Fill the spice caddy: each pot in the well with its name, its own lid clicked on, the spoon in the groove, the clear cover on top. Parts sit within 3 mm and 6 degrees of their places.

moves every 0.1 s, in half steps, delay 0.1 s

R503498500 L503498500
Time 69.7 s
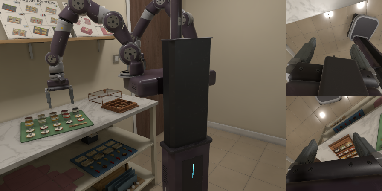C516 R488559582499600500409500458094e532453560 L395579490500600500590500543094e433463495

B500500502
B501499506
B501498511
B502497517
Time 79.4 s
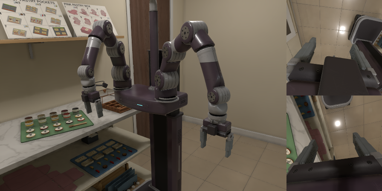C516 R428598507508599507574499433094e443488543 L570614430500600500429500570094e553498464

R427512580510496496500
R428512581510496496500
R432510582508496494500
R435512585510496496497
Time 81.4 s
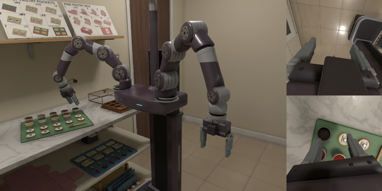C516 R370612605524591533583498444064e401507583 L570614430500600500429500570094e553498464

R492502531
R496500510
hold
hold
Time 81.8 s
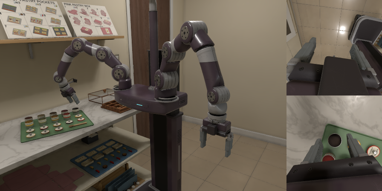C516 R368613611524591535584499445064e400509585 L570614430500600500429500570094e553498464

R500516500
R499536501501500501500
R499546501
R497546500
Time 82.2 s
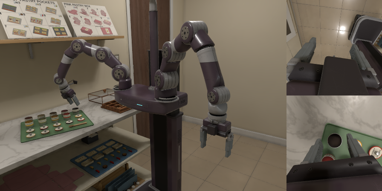C516 R368618611523590536584500445064e397513585 L570614430500600500429500570094e553498464

R499542501
R499534501
R500520500
hold
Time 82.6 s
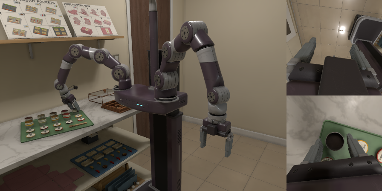C516 R368627611523590536584500445064e394519585 L570614430500600500429500570094e553498464

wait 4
R501498501
hold
hold
R501498501500500500460
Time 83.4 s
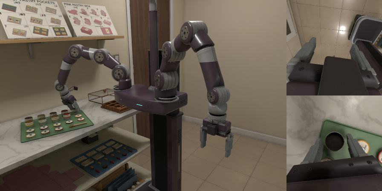C516 R368627611523591536584500445064e394519585 L570614430500600500429501570094e553498464

R501498501500500500460
R501498501500500500460
R501500501499500501490
R501496501499500501490
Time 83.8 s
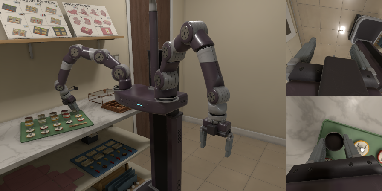C516 R368627611523591536584501445047e394518585 L570614430500600500429500570094e553498464

R504474501500500500490
R511448506500502500500
R531436514499510499500
R554436522500516497500
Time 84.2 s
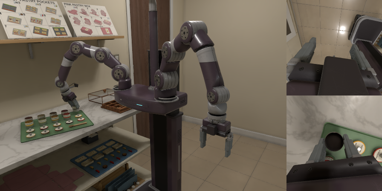C516 R371617612523591534582501443047e399511586 L570614430500600500429501570094e553498464

R574454531501522499500
R588474539501528499500
R594490542500530497500
R592496541499530499500
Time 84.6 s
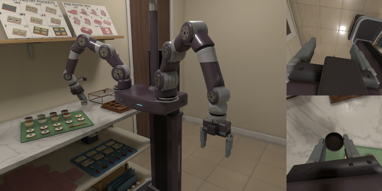C516 R389611620529591529570501428047e409502592 L570614430500600500429501570094e553498464

R595498541501530499500
R595498541501530499500
R596498539501530499500
R596498539500530497500
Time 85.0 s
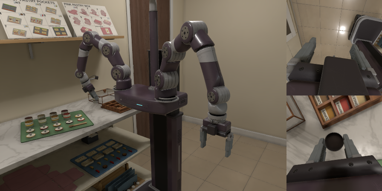C516 R410611628535591522551501414047e418498601 L570614430500600500429501570094e553498464

R594498539500530497500
R594500539501530499500
R594500539501528499500
R591498539501528499500
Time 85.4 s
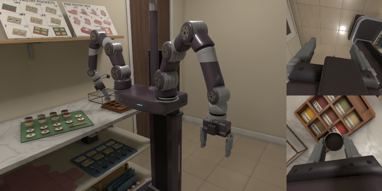C516 R431611637539591513531500405047e428496610 L570614430500600500429500570094e553498464

R592498538501530499500
R588498536500528497500
R571498531500522497500
R550498521501516499500
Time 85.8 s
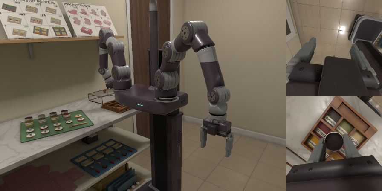C516 R449611645541591504511499401047e439496618 L570614431500600500429500570094e553498464

R526498511
R507498504501502499500
hold
hold
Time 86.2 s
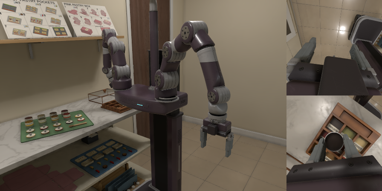C516 R453611646542591503507500400047e441496619 L570614430500600500429500570094e553498464

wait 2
R499500499
R497500500
R497500500
hold
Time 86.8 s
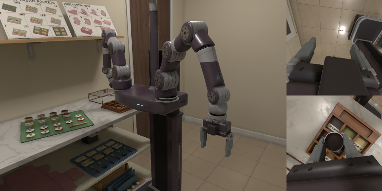C516 R452611646542591503507500400047e441496619 L570614430500600500429500570094e553498464

hold
R524502498
R548506500500502497500e521500513
R557512500e526506517
R552518498e526512517
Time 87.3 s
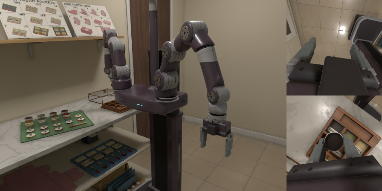C516 R459612646542591503506500400047e445496622 L570614430500600500429500570094e553498464

R530526498e511518520
R510532499
R501534499
R499532499
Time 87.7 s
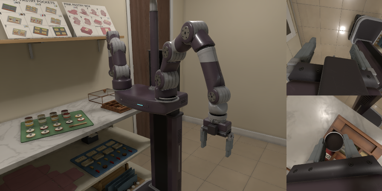C516 R465619646543590502506500400047e446501626 L570614431500600500429500570094e553498464

R499530499
R499526499
R500516500
R499504499
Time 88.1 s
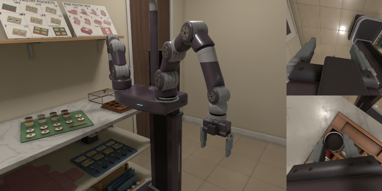C516 R465625646543590503506500400047e445506629 L570614431500600500429500570094e553498464

hold
hold
R499504501499500501510
R499504501500500500508
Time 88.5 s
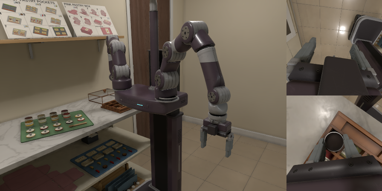C516 R465625646543590503506500400047e445506629 L570614430500600500429500570094e553498464

hold
hold
R499492499
R497470497499498501500
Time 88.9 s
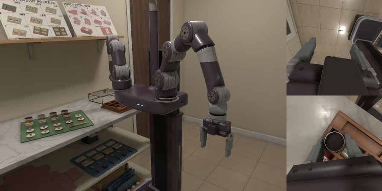C516 R465625646543590503506500400055e445506629 L570614431500600500429501570094e553498464

R489450494500494500500
R459460482500478500500
R425480471500462500500
R408492465500454500500
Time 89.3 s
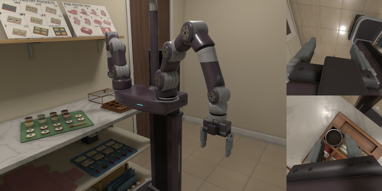C516 R459617644542590509519501402055e440499620 L571614431500600500429500570094e553498464

R402498462499452499503
R401500464497450500500
R404502464499450501500
R402502462499450501500
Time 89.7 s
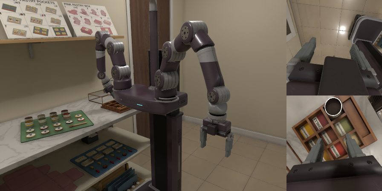C516 R437617636537590523553500415058e427498608 L570614430500600500429501570094e553498464

R402502462499450501500
R401502461497450503500
R398500461497450503503
R399500462499450501500
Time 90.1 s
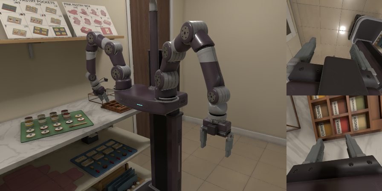C516 R416617627525590535581500441059e418499597 L570614430500600500429501570094e553498464

R401500461499450501500
R399502459499450501500
R399502459499450501500
R399500459499450501500
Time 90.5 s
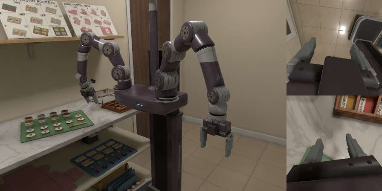C516 R394617619511590542597500475061e411501588 L570614430500600500429500570094e553498464

R399498459499450501500
R398500458499450501500
R398500458499450501503
R401500458499450501500
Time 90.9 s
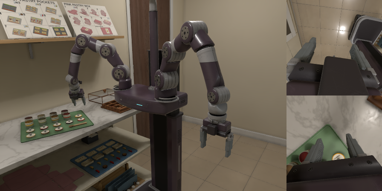C516 R372617610495590543599500513061e405504582 L570614430500600500429500570094e553498464

R405500459499452501500
R422500465499460501500
R443498475499472501500
R470498487499484501500
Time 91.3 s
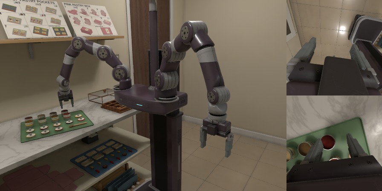C516 R353617602482590539590499543064e401508578 L570614430500600500429500570094e553498464

R490498496
hold
hold
hold
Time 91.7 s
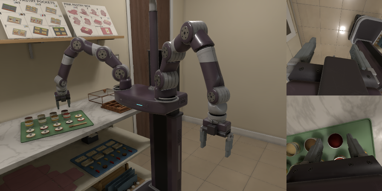C516 R350617601480591537588500548064e401508578 L570614430500600500429500570094e553498464

hold
hold
R501498501
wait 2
R501520501
R501540501
R503544500
